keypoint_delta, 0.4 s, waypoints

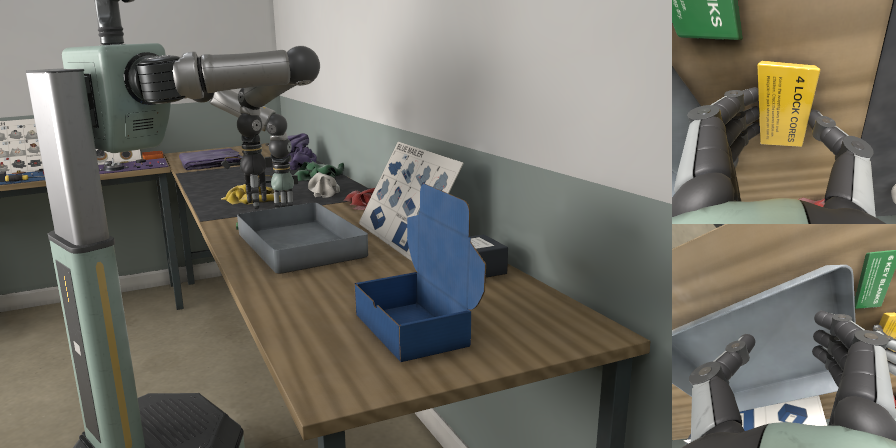R -270 469 1871, 0 100 0, -11 0 99, 69, tips 0 -44 145, 23 42 147, 0 43 147, -23 43 147. L -210 582 2120, -1 100 0, -7 0 100, 51, tips 0 35 145, 23 -34 147, 0 -34 147, -23 -34 147. Base. Camera 1425, -1 29 96, 100 5 0

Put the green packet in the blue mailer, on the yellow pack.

R496500509500499505501499496t500500500i500499500m500500500r500500500 L493422504500499487500499516t500487498i500508499m500508499r500507499 B500500500
